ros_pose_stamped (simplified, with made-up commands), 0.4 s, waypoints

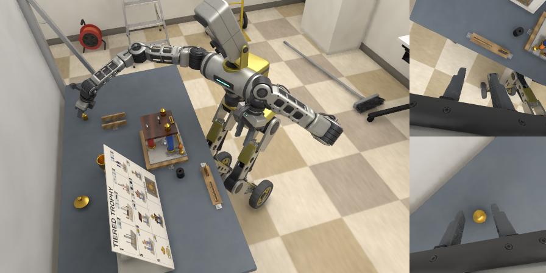R 562 -573 50, 25 -43 -87, -86 -50 0, 47. L 333 288 293, 28 -9 -95, -29 -96 0, 42. Base. Camera 943 733 1106, -47 -49 -73, -69 72 -4
right_pose: {position: {x: 0.5617, y: -0.5728, z: 0.0498}, orientation: {x: 0.837, y: -0.482, z: 0.225, w: 0.127}}
right_gripper: {position: 0.0473}
left_pose: {position: {x: 0.3333, y: 0.2876, z: 0.2931}, orientation: {x: 0.978, y: -0.147, z: 0.149, w: 0.022}}
left_gripper: {position: 0.0420}
base: {forward: 0.0000, left: 0.0000, turn_left: 0.000}

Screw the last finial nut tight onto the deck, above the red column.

right_pose: {position: {x: 0.5618, y: -0.5725, z: 0.0162}, orientation: {x: 0.837, y: -0.482, z: 0.225, w: 0.127}}
left_pose: {position: {x: 0.3337, y: 0.2872, z: 0.2930}, orientation: {x: 0.978, y: -0.147, z: 0.149, w: 0.022}}
